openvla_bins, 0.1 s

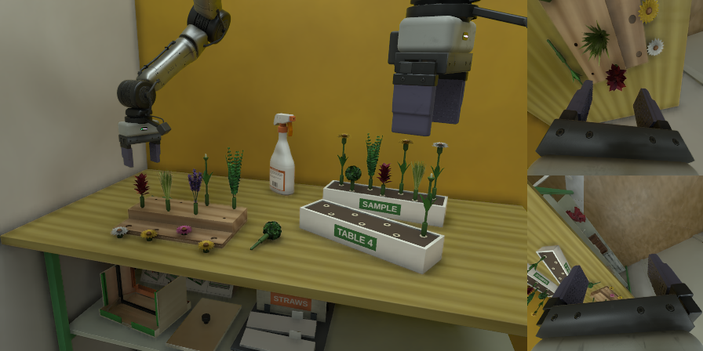R 186 -66 464, -1 96 28, -63 22 -74, 94. L -327 -43 1104, 0 96 28, -74 18 -65, 65. Base. Camera 454, 1 -96 -28

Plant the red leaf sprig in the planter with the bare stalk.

128 128 128 128 128 128 255 126 132 130 128 128 128 177 128 128 128
